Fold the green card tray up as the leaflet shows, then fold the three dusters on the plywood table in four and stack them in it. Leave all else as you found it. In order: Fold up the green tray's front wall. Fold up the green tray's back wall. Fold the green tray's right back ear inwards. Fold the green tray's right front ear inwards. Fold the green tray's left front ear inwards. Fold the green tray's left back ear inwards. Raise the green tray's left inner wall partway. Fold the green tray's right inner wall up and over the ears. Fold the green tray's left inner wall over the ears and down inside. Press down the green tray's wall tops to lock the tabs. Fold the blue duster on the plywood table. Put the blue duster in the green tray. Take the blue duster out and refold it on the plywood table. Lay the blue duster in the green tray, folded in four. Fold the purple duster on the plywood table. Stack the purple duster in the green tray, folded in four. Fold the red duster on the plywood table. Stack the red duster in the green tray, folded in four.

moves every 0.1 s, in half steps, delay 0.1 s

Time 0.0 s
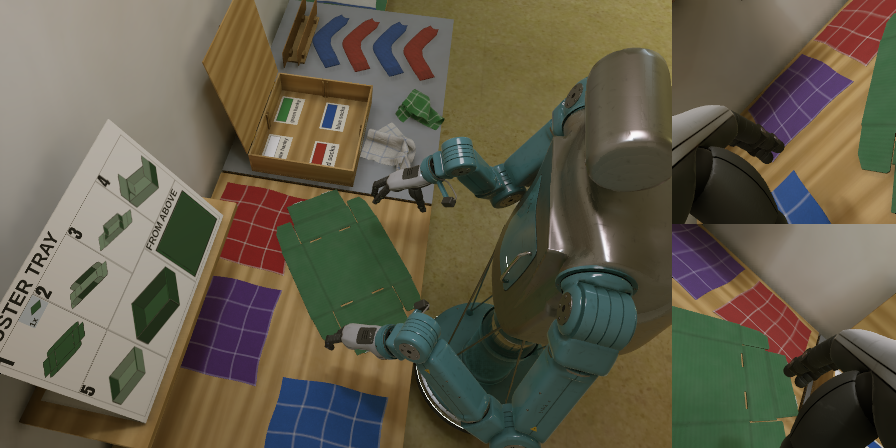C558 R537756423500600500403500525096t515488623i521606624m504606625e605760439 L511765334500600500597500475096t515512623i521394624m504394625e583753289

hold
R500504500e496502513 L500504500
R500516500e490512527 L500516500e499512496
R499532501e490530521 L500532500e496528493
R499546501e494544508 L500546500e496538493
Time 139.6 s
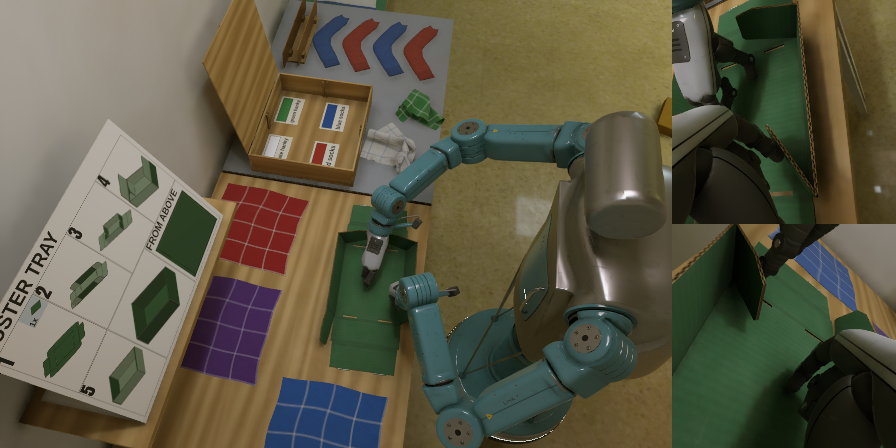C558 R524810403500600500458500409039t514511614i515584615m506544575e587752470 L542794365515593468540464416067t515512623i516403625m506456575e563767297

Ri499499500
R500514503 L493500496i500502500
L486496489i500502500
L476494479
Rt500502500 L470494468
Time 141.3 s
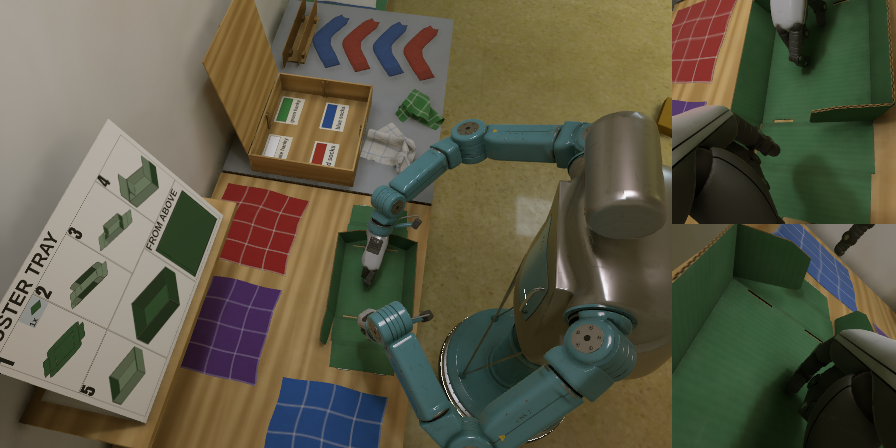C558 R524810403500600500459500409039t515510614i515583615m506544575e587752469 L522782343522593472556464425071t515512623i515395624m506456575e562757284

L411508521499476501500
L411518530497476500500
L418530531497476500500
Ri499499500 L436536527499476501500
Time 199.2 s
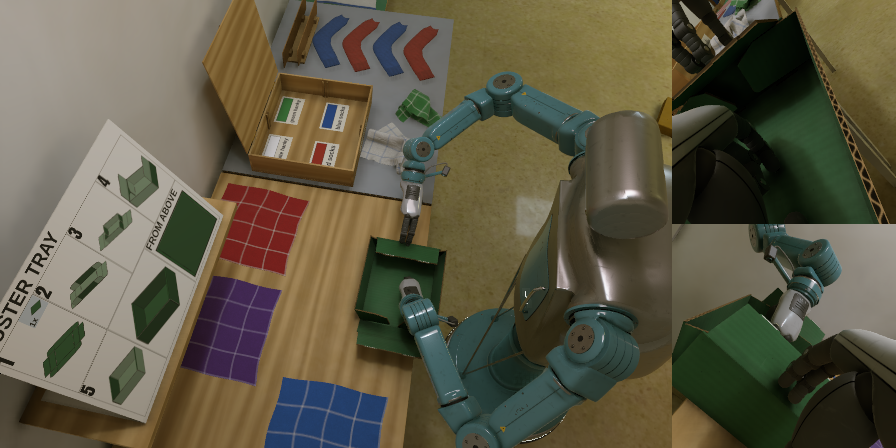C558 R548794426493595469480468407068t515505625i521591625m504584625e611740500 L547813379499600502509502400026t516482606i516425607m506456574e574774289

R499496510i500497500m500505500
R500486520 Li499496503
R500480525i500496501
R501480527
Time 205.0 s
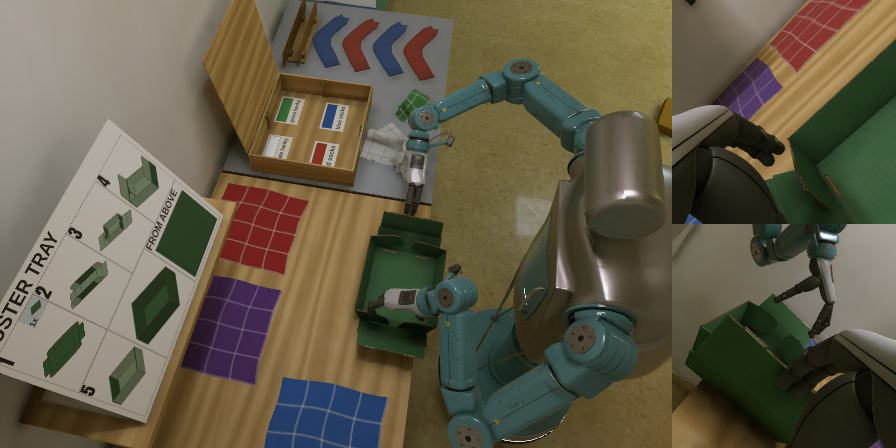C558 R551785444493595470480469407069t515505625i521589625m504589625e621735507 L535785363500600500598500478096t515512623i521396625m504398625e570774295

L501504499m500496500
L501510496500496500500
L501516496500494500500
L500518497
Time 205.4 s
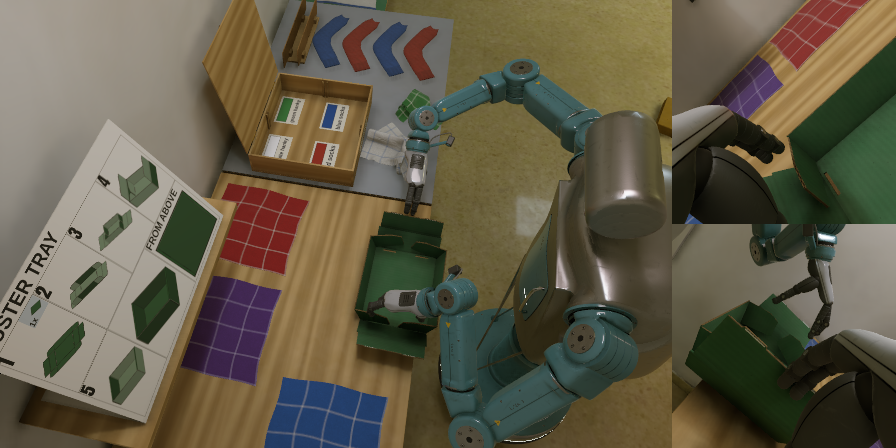C558 R551785444493595470480469407069t515505625i521589625m504589625e621735507 L536786362500600500598500480096t515512623i521395625m504394625e571774295

L499520499500498500500
L500520500500498500500
L500516500
L500510500
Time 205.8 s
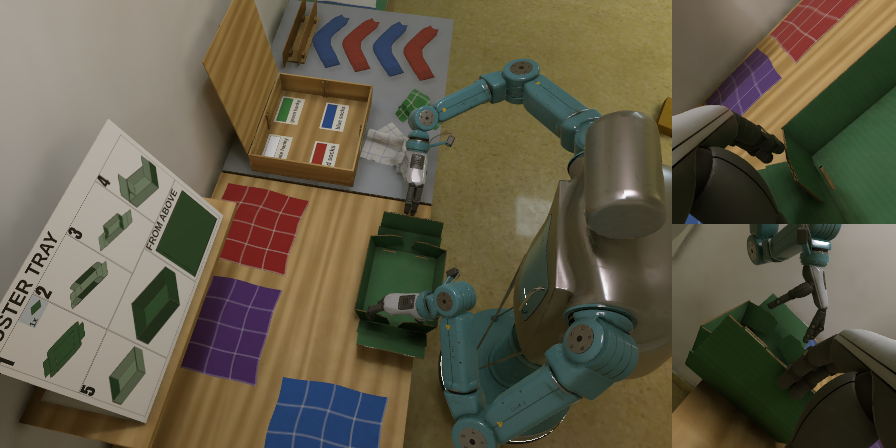C558 R551785444493595470480469407069t515505625i521589625m504589625e621735507 L536790362500600500598500482096t515512623i521395625m504394625e573775294

hold
hold
hold
L500502500t500495501i500506501m500506500
L499504501t500490501i500512501m500512500
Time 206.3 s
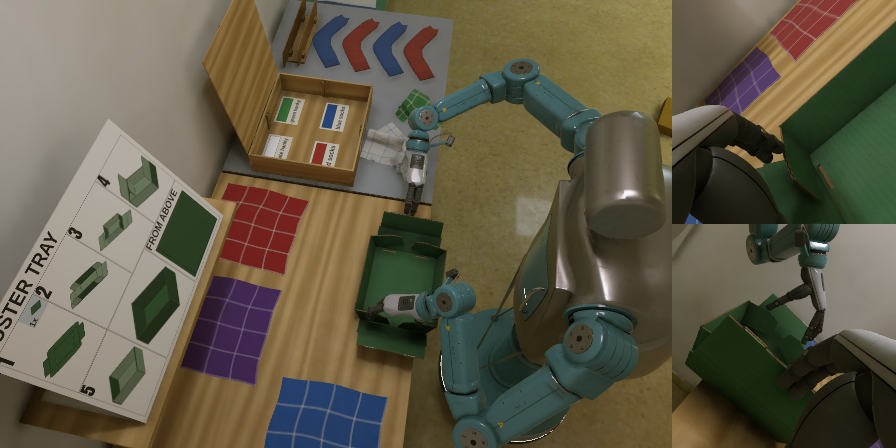C558 R551785444493595470480469407069t515505625i521589625m504589625e621735507 L536791362500600500598500482096t515512623i521396625m504394625e574776294

L499506501t500488501m500513500
L501504501500498500500t500487500i500506499m500512500
L501504501t500488500i500507499m500512500
L500504503t500489500i500510500m500506500
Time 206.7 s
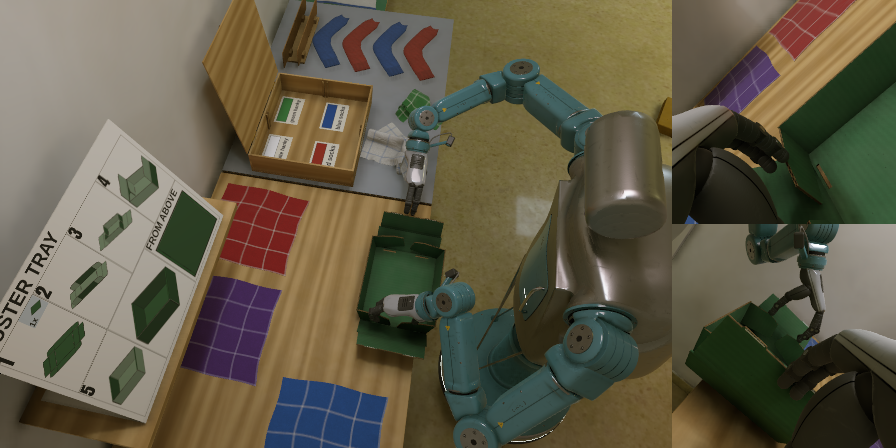C558 R551785444493595470480469407069t515505625i521589625m504589625e621735507 L536792362500600500598500483074t515498624i521408626m504409625e574776294

L500506503t500494500m500505500
L501506501t500496500i500504500m500504500
L501506501500498500500t500495500i500502500m500502500
L500506500t501485498i500509499m500505499
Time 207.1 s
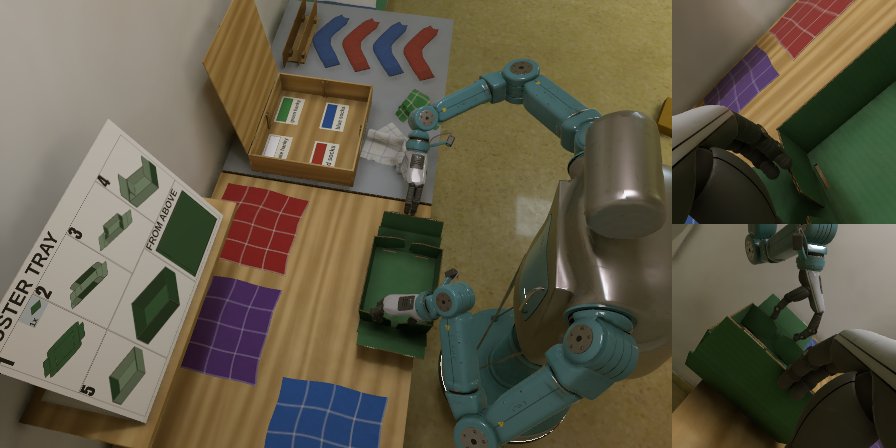C558 R551785444493595470480469407069t515505625i521589625m504589625e621735507 L536793363500600500599500483058t515489624i521416626m504416625e574776294

L500506500t501477497i500514499m500508499
L499506501500498500500t501485498i500511499m500506499
L500504503t499510501i501495500m500499501
L501504501t499518502i501489501m500495501
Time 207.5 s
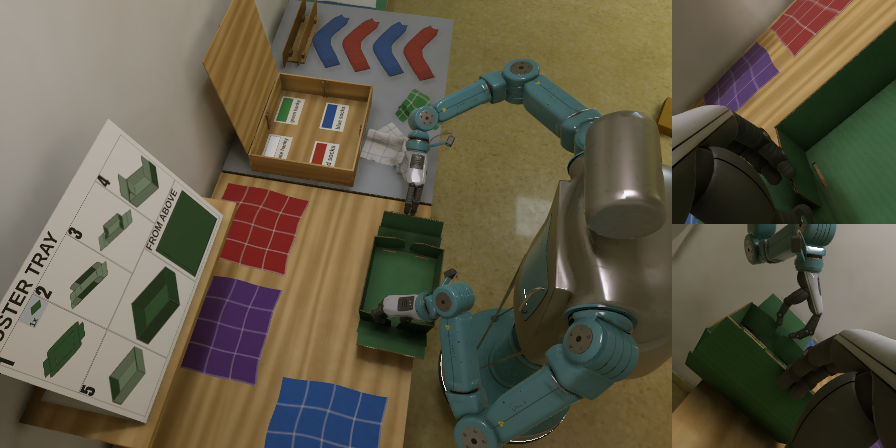C558 R551785444493595470480469407069t515505625i521589625m504589625e621735507 L536794363500600500599500485029t516470622i521429625m504423624e575777294

L501504501t499517502
Li500496500
Lt500502500
hold
L500498500499500493500t500505500i500495500m500494500
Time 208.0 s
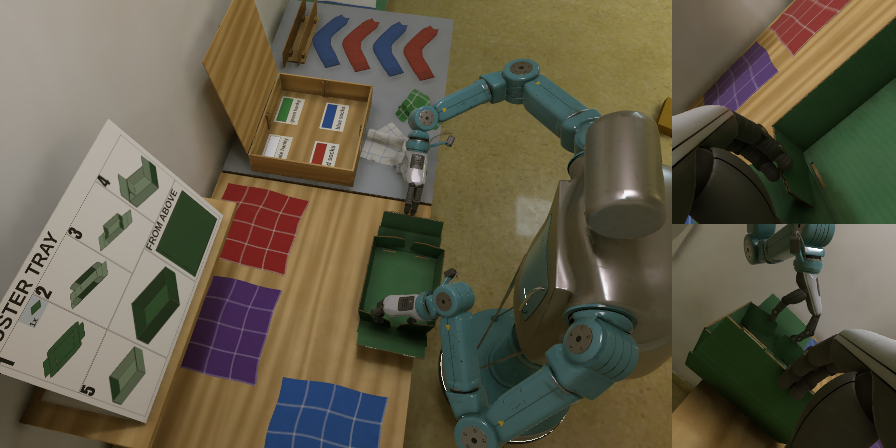C558 R551785444493595470480469407069t515505625i521589625m504589625e621735507 L536794363500600500599500485056t515489624i521418625m504418625e575777294

L500494500497502483500t500511500i500490500m500489500
L500492497497504477500
L501492499496504476500i500494500
L501492499497504480500
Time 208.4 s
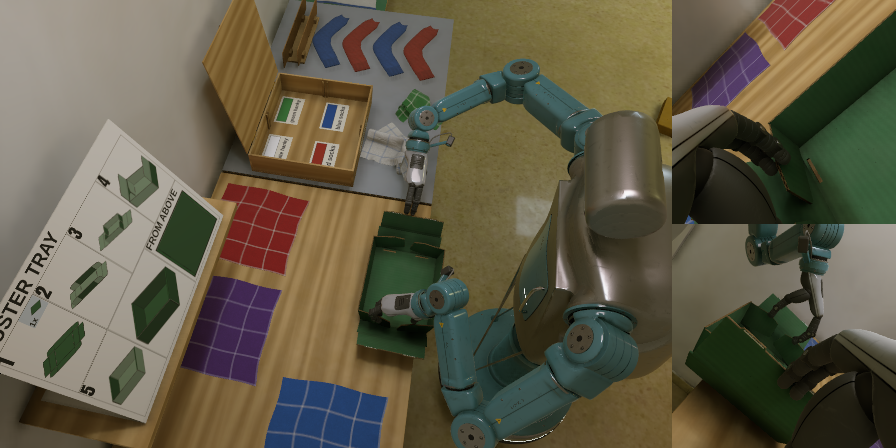C558 R551785444493595470480469407069t515505625i521589625m504589625e621735507 L536794363508600499598492484070t515495625i521411625m504410625e573776297

L501492499499506484500e482484501
L504496496497508492500e484482490
L504498496499506499500e490484484
L504500499500504503500e497492486
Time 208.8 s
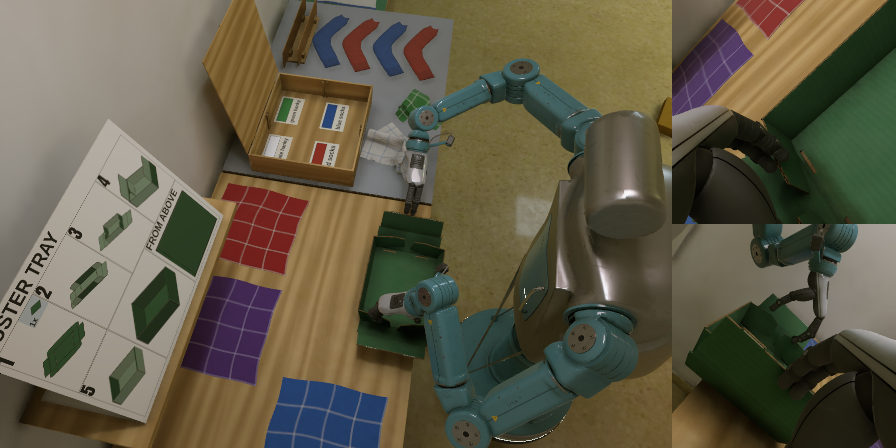C558 R551785444493595470480469407069t515505625i521589625m504589625e621735507 L537792362521598495595478480077t515499624i521407625m504407625e569774297

L503502500501502504500
hold
hold
hold
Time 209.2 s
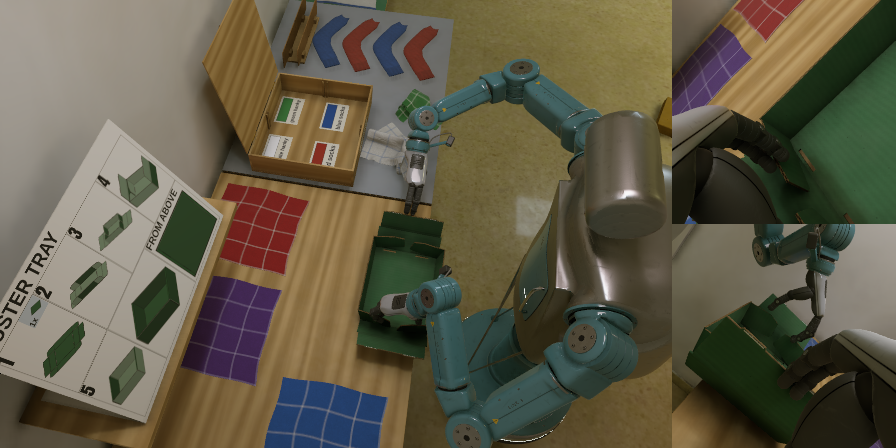C558 R551785444493595470480469407069t515505625i521589625m504589625e621735507 L538792362519598495595480478077t515500624i521407625m504407625e569773295

L499502499500502503500t500499500
L499504499501506504500t500494500i500503500m500502500
Lt500498500i500502500
Lt500494500i500504500m500503500
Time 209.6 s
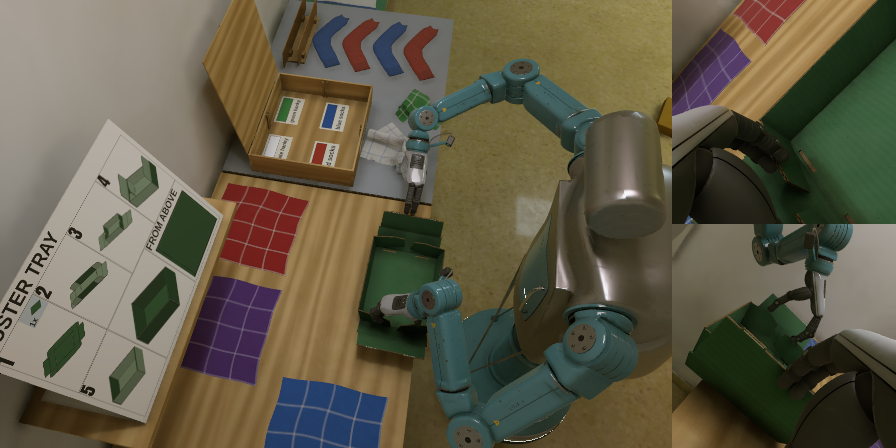C558 R551785444493595470480469407069t515505625i521589625m504589625e621735507 L538793362517598496595482475073t515497624i521409625m504408625e570773294

Lt500501500i500501500m500501500
Lt500501500
hold
L500502500500500503500t500495500i500505500m500505500
L497502500501502504500t500495500
L497504500503502506500i500505500m500505500
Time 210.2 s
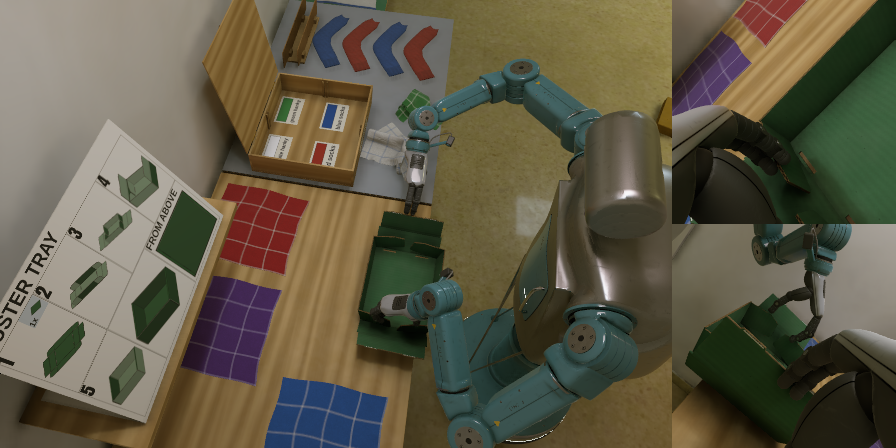C558 R551785444493595470480469407069t515505625i521589625m504589625e621735507 L537793362516599496595484475067t515494624i521413625m504412625e570773294

L497504500501500504500t500499500i500501500m500501500
L500504500500500503500t500493500i500505500m500502500
L499504501500500503500t501485499i500510499m500505499
L499506501t501480498i499513499m500507499
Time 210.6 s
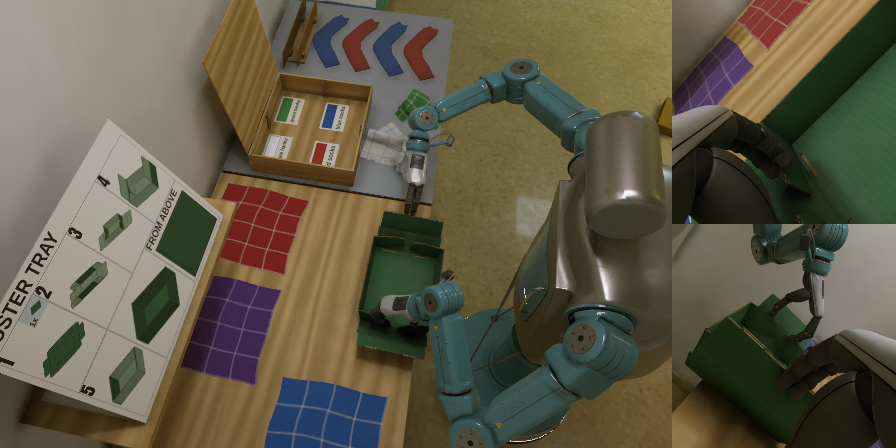C558 R551785444493595470480469407069t515505625i521589625m504589625e621735507 L537794362513599496596486474058t515489624i521418625m504415625e571773293

L497506500t501486498i500508499m500506499
L497506500501500501500t500497499i500501500m500502500
L497504500t500505501i500496501m500499501
L499502501t499515502i500492501m500497501
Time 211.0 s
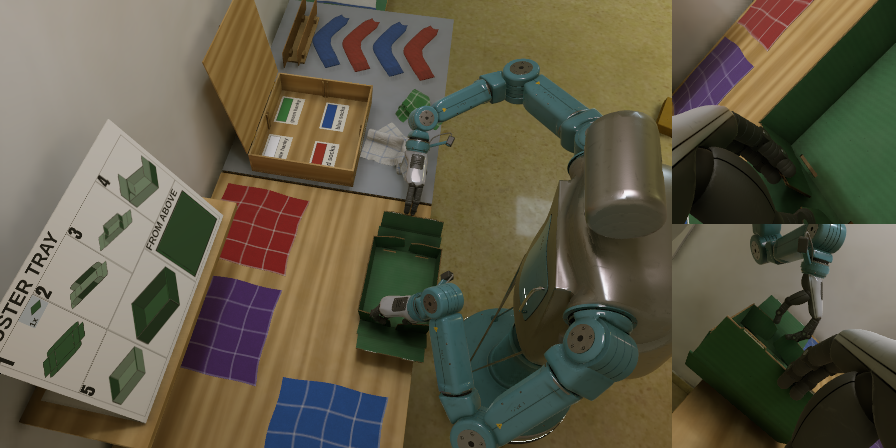C558 R551785444493595470480469407069t515505625i521589625m504589625e621735507 L536795362512599497596488474035t516474623i521427625m504421624e572773292

Lt499518502i500491501m500496501
Lt499518500i500494500
Lt500513500
L500500500
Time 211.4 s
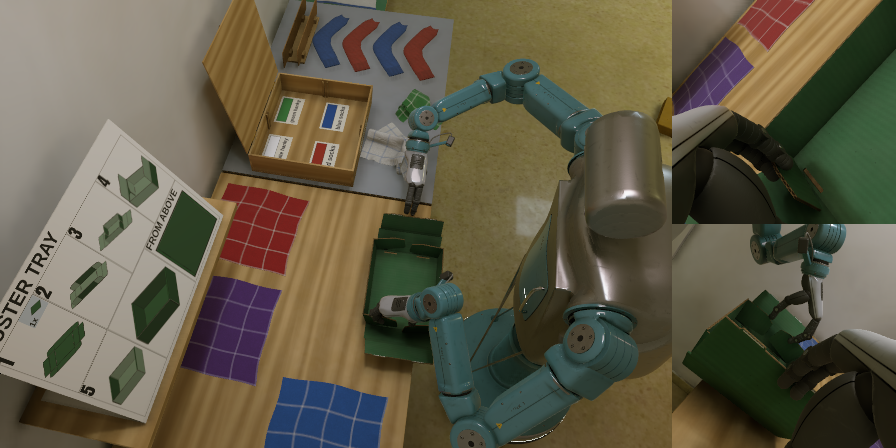C558 R551785444493595470480469407069t515505625i521589625m504589625e621735507 L536795362512599497596488474057t515490625i521418626m504418625e572773292

Lt500504500
Lt500501500
Lt500503499i500495500m500495500
L500494500t500509499i500490500m500488499
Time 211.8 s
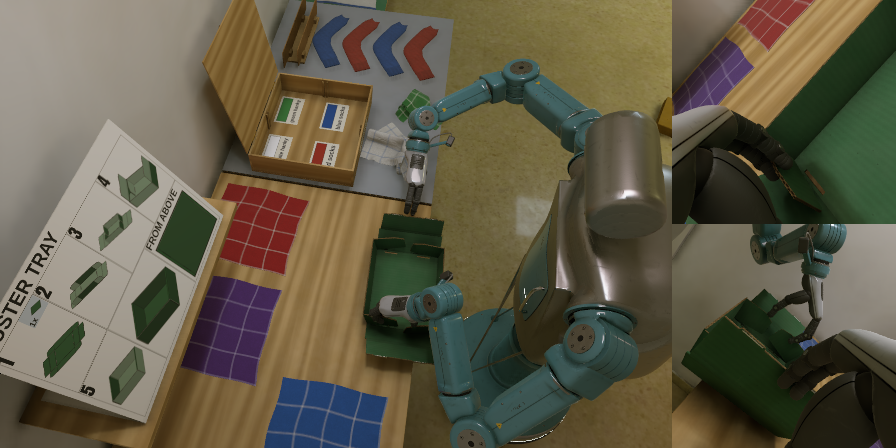C558 R551785444493595470480469407069t515505625i521589625m504589625e621735507 L536795362512599497596487474064t515496624i521417625m504417625e572773293

L497486500t500513499i500488500m500483499
L496476501t500509499i500491500
L494466503t500500501m500496500
L493470504501498504500t500495501m500502501
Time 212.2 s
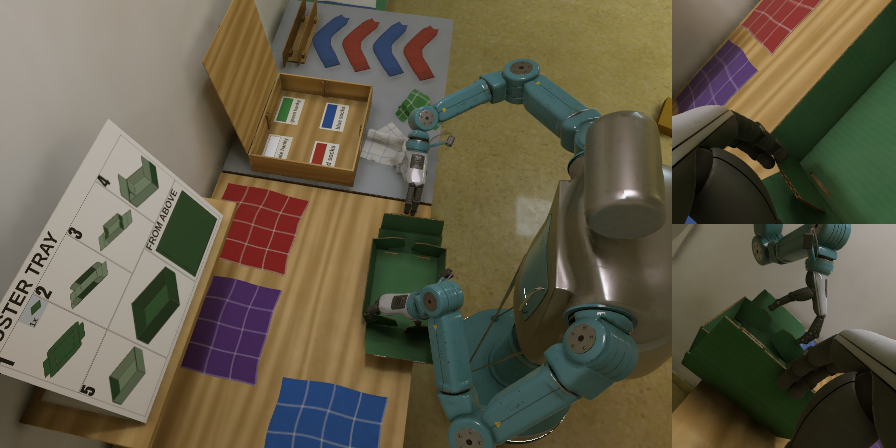C558 R551785444493595470480469407069t515505625i521589625m504589625e621735507 L536791362512599497596488474090t515508623i521405626m504401625e570772293

L489480506503494511500
L483492514503492520500m500502500
L479496527503490525500
L477500534506488528500
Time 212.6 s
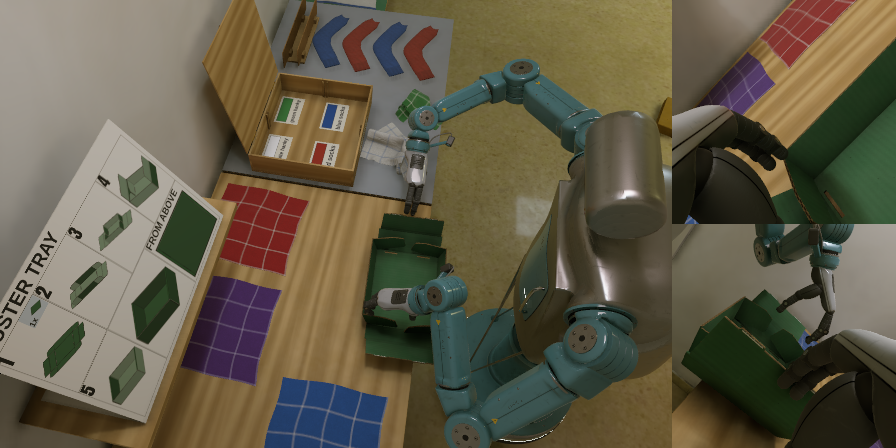C558 R551785444493595470480469407069t515505625i521589625m504589625e621735507 L532787365502600499598498478084t515503624i521404626m504404625e568772295

L479502533507488530500
L485506530506492531500
L490512530504496533500
L494512523504500524500
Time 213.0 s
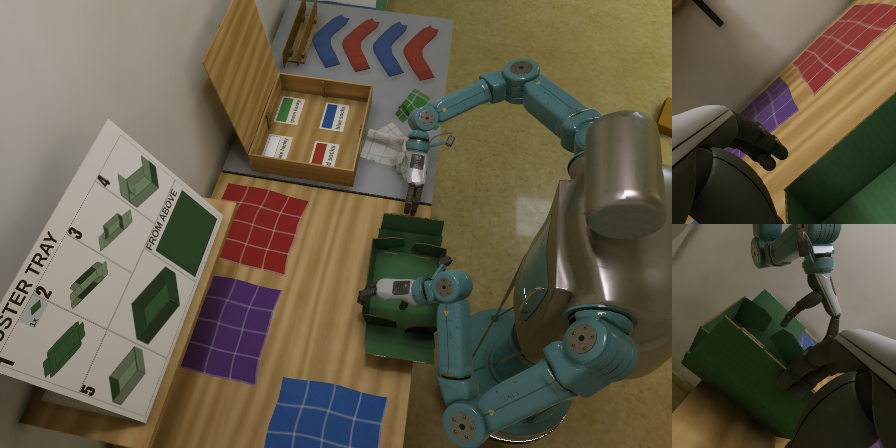C558 R551785444493595470480469407069t515505625i521589625m504589625e621735507 L527788372480598503597520486083t515502624i521404626m504404625e569775300

hold
hold
hold
hold
L497512508501500513500
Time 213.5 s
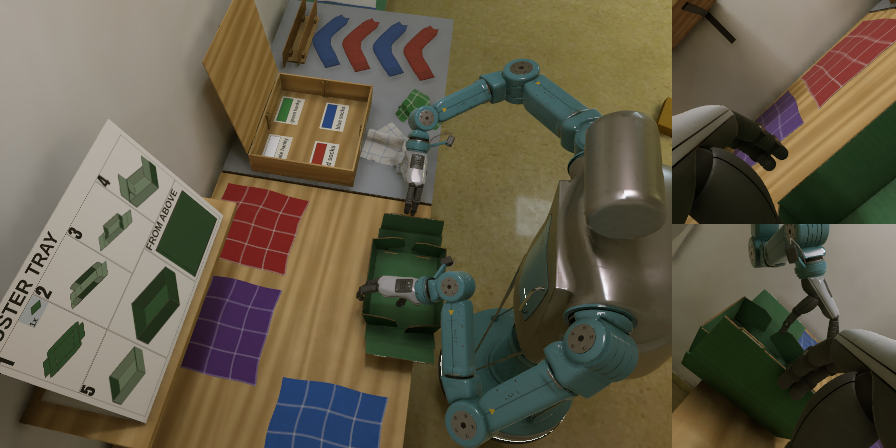C558 R551785444493595470480469407069t515505625i521589625m504589625e621735507 L527789374473596504595528486083t515502624i521404626m504404625e571776300

L496526518503500525500
L499534518504500527500e520514494
L499536513504500521500
L499540507501500513500
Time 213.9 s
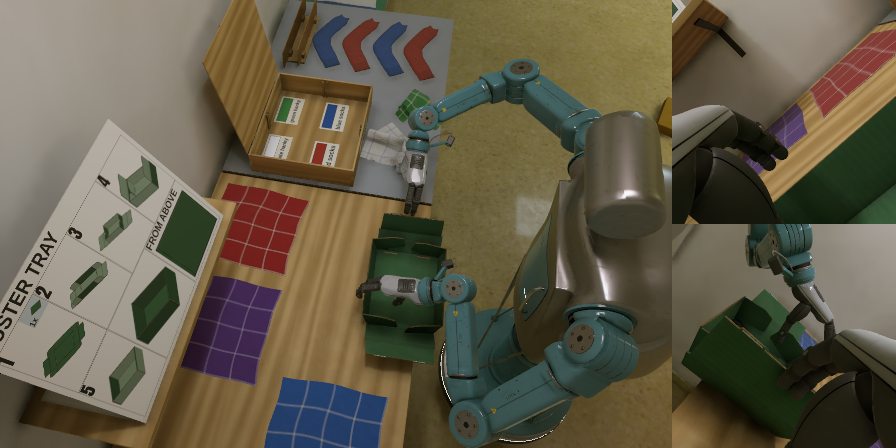C558 R551785444493595470480469407069t515505625i521589625m504589625e621735507 L526792376462592506591538486083t515502624i521404626m504404625e574778300

L500540503
L501534501
L500528500
L500522500
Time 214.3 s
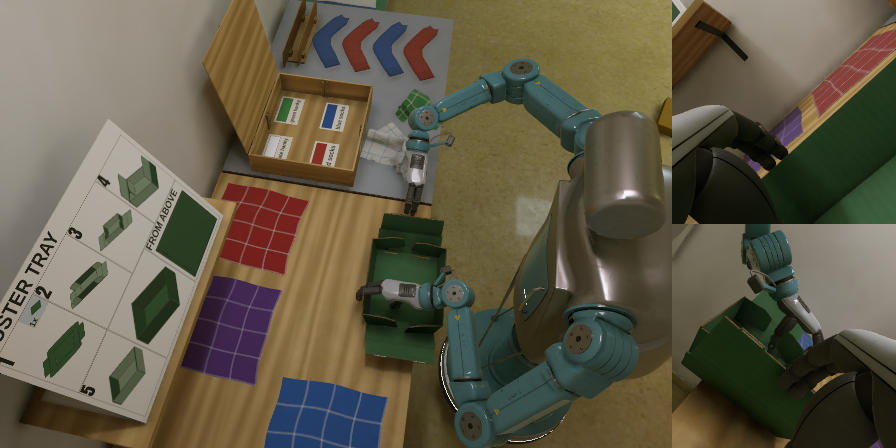C558 R551785444493595470480469407069t515505625i521589625m504589625e621735507 L525801378455589507588546487083t515502624i521404626m504404625e578781299

L500518500
L499518499
Lt502501500
Lt502502500
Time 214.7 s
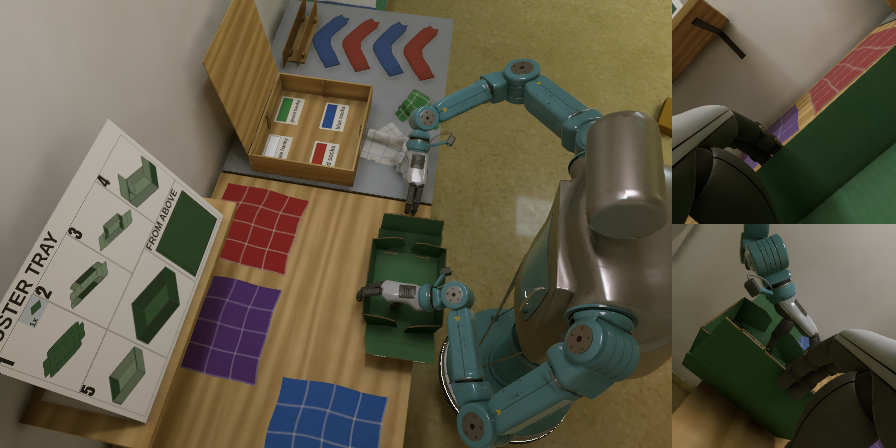C558 R551785444493595470480469407069t515505625i521589625m504589625e621735507 L526802378455589507588545487082t514501624i521404626m504404625e578781299

hold
Lt503503500i500501500
L499518499t502497500i500499500m500505500
L501518499
L503520497500500506500m500505500
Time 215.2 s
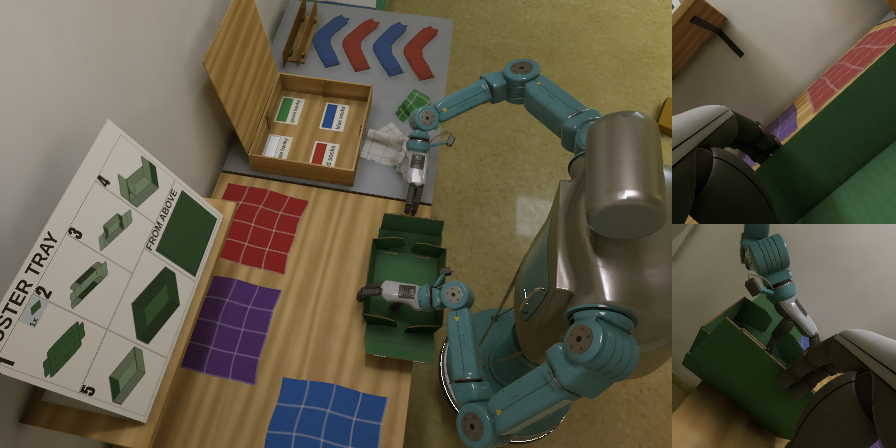C558 R551785444493595470480469407069t515505625i521589625m504589625e621735507 L526803378456590507589544487080t514499625i521403625m504406625e578781299

L503520497500500508500t501496500m500505500
L503520497500498508500t501495500m500505500
L503520497500498508500i500504500m500501500
L503520497t502486500i500511501m500504500
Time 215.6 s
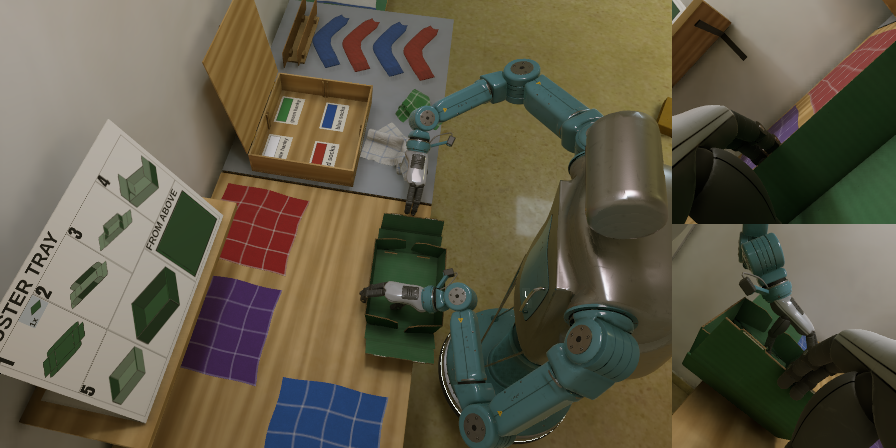C558 R551785444493595470480469407069t515505625i521589625m504589625e621735507 L528803378454588508587547487073t513495624i521402625m504411625e580782298

L500520497499500507500t503476499i499518502m500508500
L497518497t503475497i499518501m500509499
Lt502482497i500516500m500511499
Lt499519501i501498498m500497500
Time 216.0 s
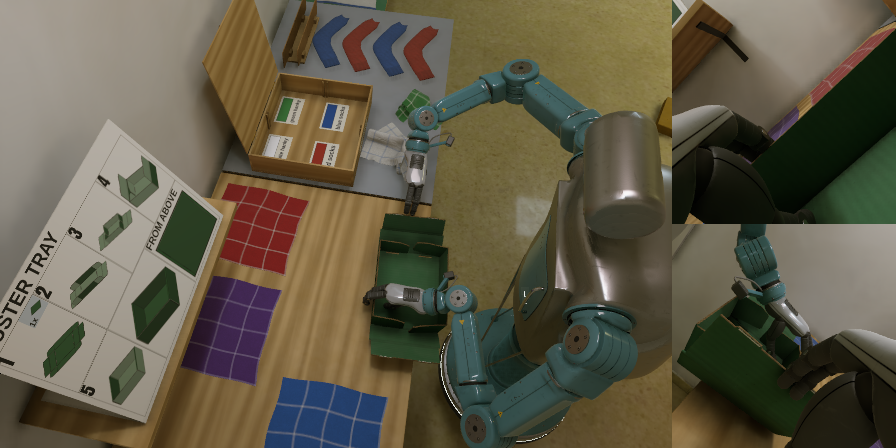C558 R551785444493595470480469407069t515505625i521589625m504589625e621735507 L528806377452587507586549487037t516471622i520420627m504419625e581782298

Lt499524503i501492499m500494501
Lt499521502
L500500500500500500500t499515500i500497500
L500504500t499516500
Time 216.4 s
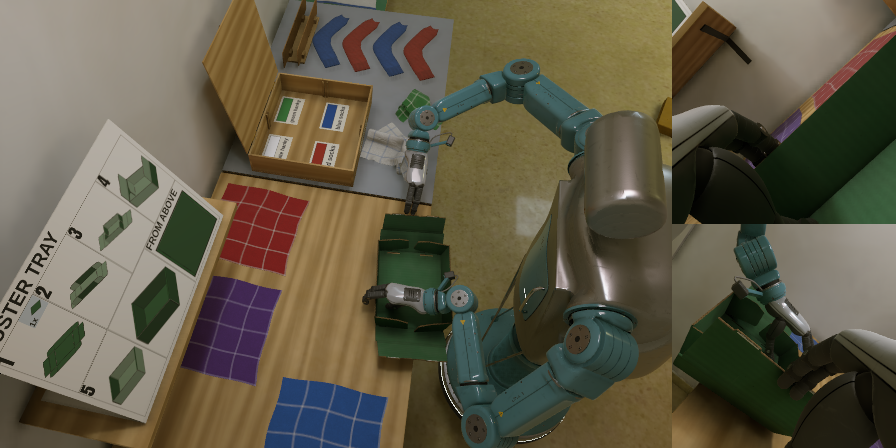C558 R551785444493595470480469407069t515505625i521589625m504589625e621735507 L528804377450587508586550487052t516482624i521414625m504415625e581782297

Lt499517500
Lt499517500
Lt499518499
Lt499518499
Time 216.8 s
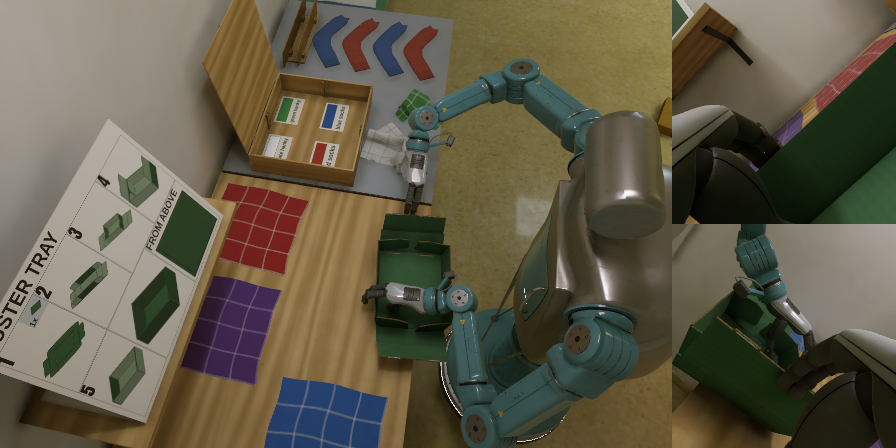C558 R551785444493595470480469407069t515505625i521589625m504589625e621735507 L527804378450586508585551488057t515486624i521414625m504414625e581782297

R494500503 L497512500t499519499
R487500504 L487512501
R482500507 L480516503t500518499
R480500509 L475518503
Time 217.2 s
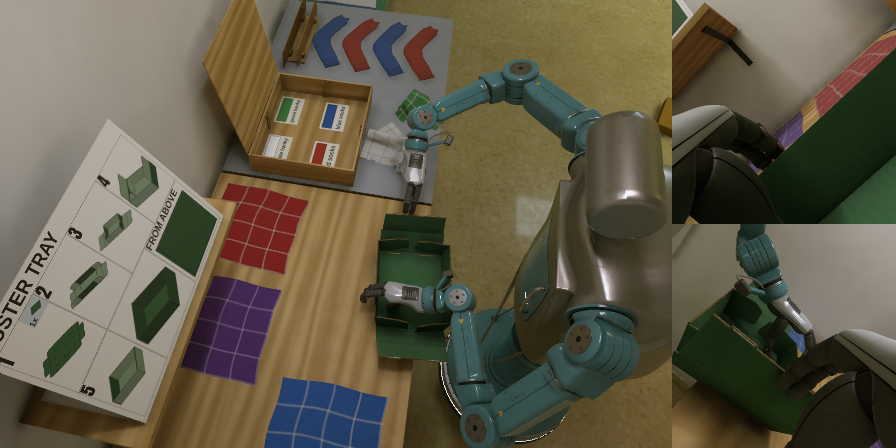C558 R550785445493595470480469407069t515505625i521589625m504589625e620735506 L526803378450586508585550487064t514493624i521414625m504414625e580782298

R479500507 L472522503
R477502509 L467524504
R477502509 L465528504497502503500t502503500
R477502509 L460530506t504497501
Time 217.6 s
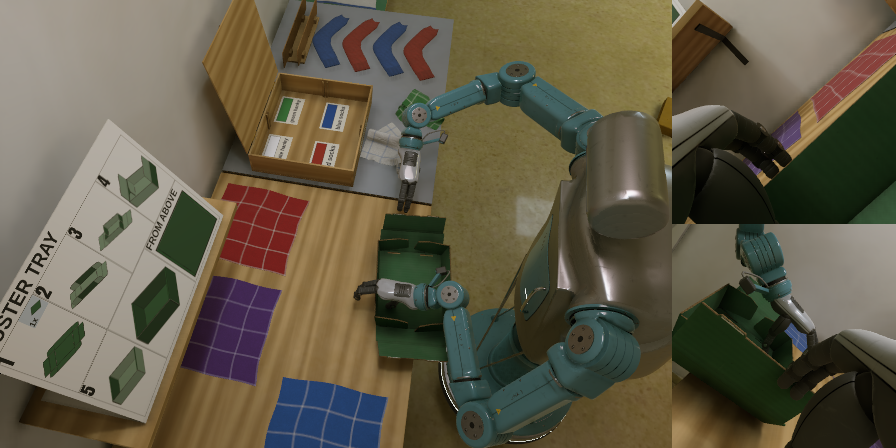C558 R546785446493595470480469407069t515505625i521589625m504589625e617735505 L522802380453588509587548486078t512507623i521414625m504414625e578781299

R476502510 L456530504t505492501
R476502510 L453530504499500507500t505489501e490496507
R477502509 L453530504500500508500t506487501e489494506
R479502507 L452526506t505488500
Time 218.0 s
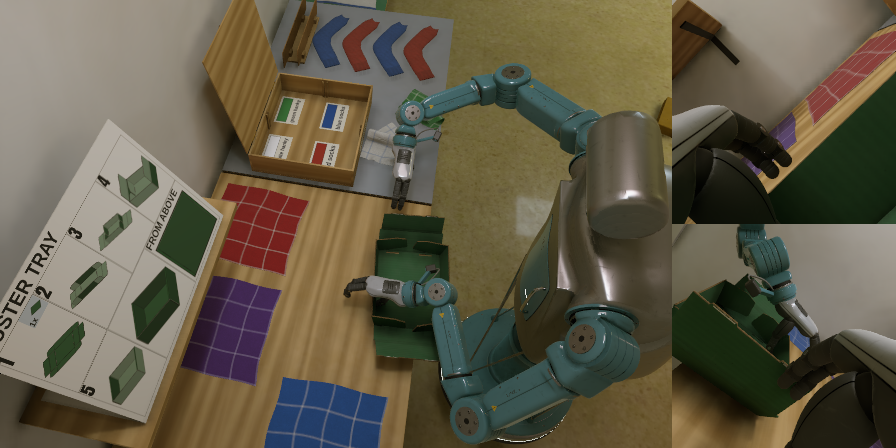C558 R542785448493595470480469407069t515505625i521589625m504589625e614736503 L515803381455589508587546484071t514500624i521414625m504414625e574779301

R484500504 L465524504500500508500t504491500
Lt503494500
L493516499t501498501
hold
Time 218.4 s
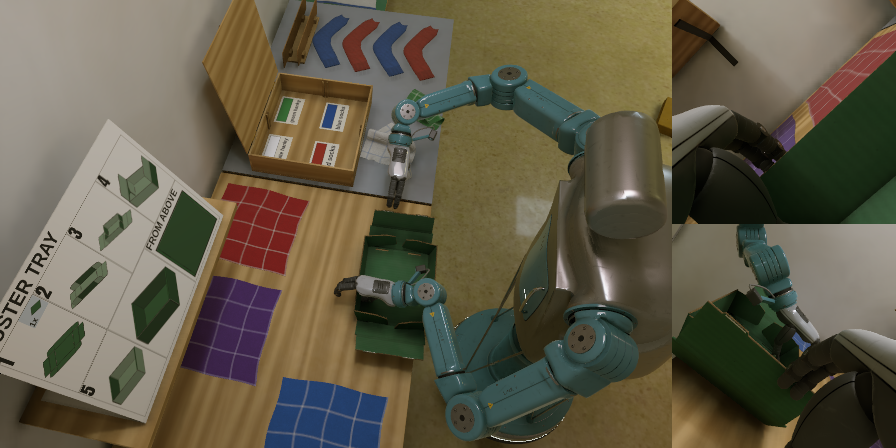C558 R540785449493595470480469407069t515505625i521589625m504589625e612736502 L510804382453588509586548484058t518487623i521414625m504414625e572778303

R499502501 Lt499504501
Lt498507501
Lt497508501
R500504497 Lt497509501
R507508493497496500500 L499516499t496510501
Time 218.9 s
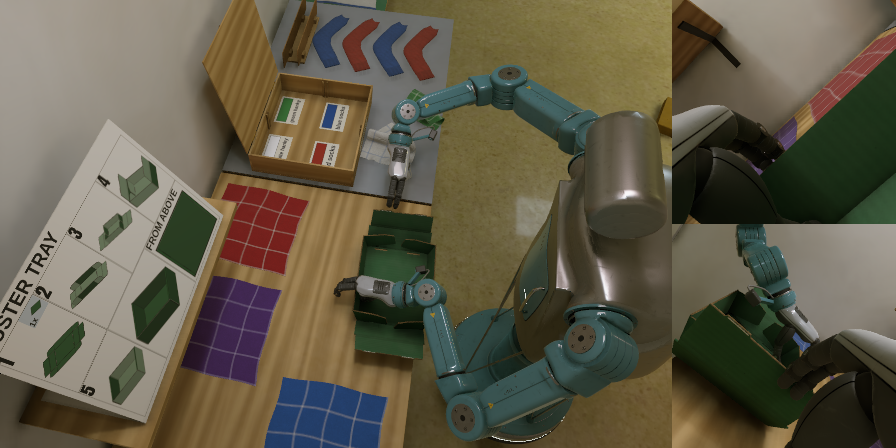C558 R540785449493595470480469407069t515505625i521589625m504589625e612736502 L510804382452587509586549484055t518485624i521414625m504414625e572778303

R513512490493492501500 L499520499t496512500
R514512489493490501500 L499524499t496513500
R511510483493490501500 L497526497t496514500
R503502469490494501500 Lt496516500
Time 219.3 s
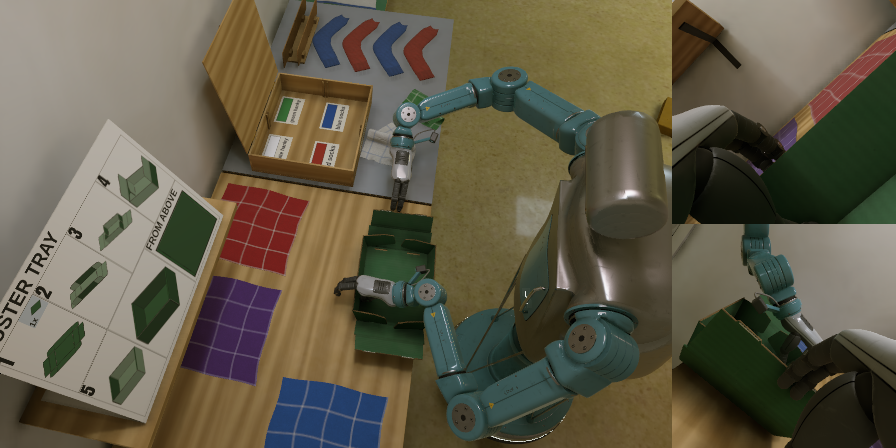C558 R542787447494594466484466407069t515505625i521589625m504589625e613738502 L510804383451587510585550484056t517485624i521414625m504414625e573778303

R494494458487498501500 L497526494t496517500
R491490452487500501500 Lt496519499
R491492452489500500500 Lt496520499
R491496452492500500500 Lt496521499
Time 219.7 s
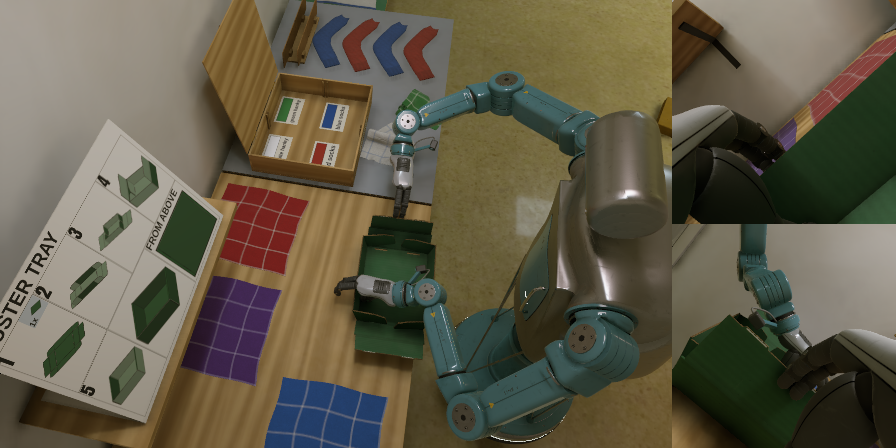C558 R542786439493591459487458410069t515505625i521589625m504589625e611740501 L510804383451587510585550484056t516485624i521414625m504414625e573778303

R490500451492500500500 Lt496521499
R490504453 Lt496521499
R491506458 Lt495522498
R493510462
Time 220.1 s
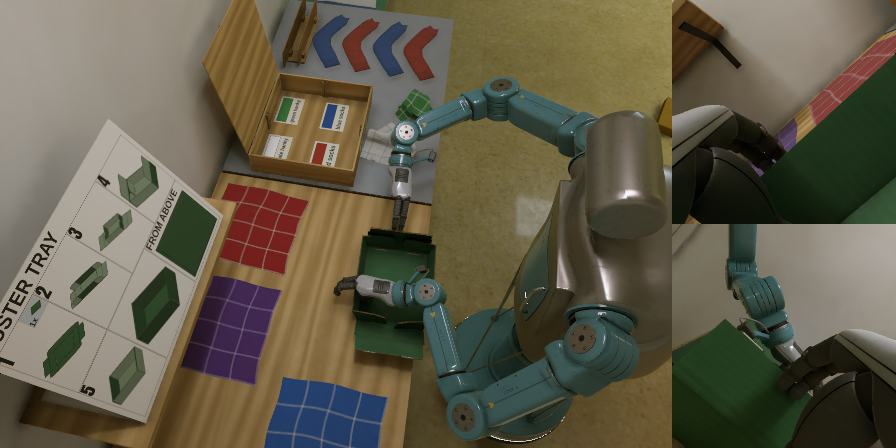C558 R541785430493588454487453413069t515505625i521588626m504589625e608743498 L509804383451587510585550485057t516486624i521414625m504414625e573778303

R493514465i500501500 Lt495522498
R494518472 Lt495522498
R494520477
R496520484503500500500 Lt496522497
